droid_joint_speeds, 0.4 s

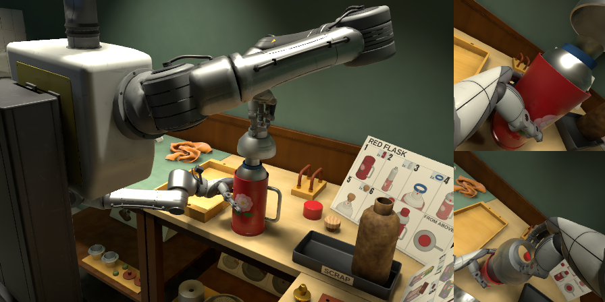R joints 98 58 -89 118 -115 63 -103, 555 -91 352, 0 0 -100, 97 22 0, 48, tips 13 19 134, 26 84 135, 6 82 135, -11 46 60. L joints 6 13 -47 94 -19 -16 111, 549 -73 101, 19 -92 -34, -98 -20 0, 104, tips 9 11 132, 25 -111 134, 7 -111 136, -11 -109 132. Torso joints 850. Base. Camera -387 -760 752, 71 59 -38, 65 -76 3

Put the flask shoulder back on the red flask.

[-0.02, -0.05, 0.00, 0.01, -0.03, -0.02, 0.01, 0.68, 0.000, 0.000, 0.000, 0.000, 0.000, 0.000, 0.000, 0.000, 0.000, 0.000, 0.000, 0.000, 0.00, 0.00, 0.00, 0.00, 0.00, 0.00, 0.00, 0.12, 0.000, 0.000, 0.000, 0.000, 0.000, 0.000, 0.000, 0.000, 0.000, 0.000, 0.000, 0.000, 0.000, 0.000, 0.000, 0.000]
